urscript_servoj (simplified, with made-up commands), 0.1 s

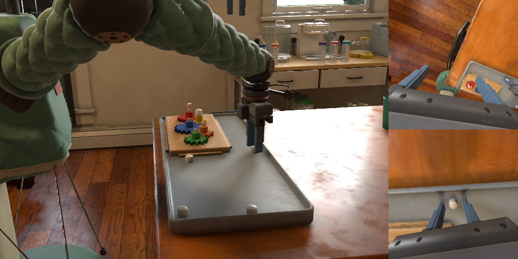R joints -42 120 35 118 104 -70 44, 656 -399 46, 0 0 -100, 1 -100 0, 40. L joints 118 31 -92 88 -67 103 -121, 786 87 367, 0 0 -100, 0 -100 0, 110. Torso joints 443. Camera 253 -1308 420, 24 92 -32, 96 -26 -3
right: servoj([-0.7416, 2.0869, 0.6057, 2.0659, 1.8087, -1.2193, 0.7749])
right: rq_move(161)
left: servoj([2.0530, 0.5391, -1.6028, 1.5340, -1.1659, 1.7937, -2.1069])
left: rq_move(0)
set_torso([0.443])

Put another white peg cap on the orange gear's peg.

right: servoj([-0.7505, 2.0894, 0.6014, 2.0667, 1.8002, -1.2072, 0.7790])
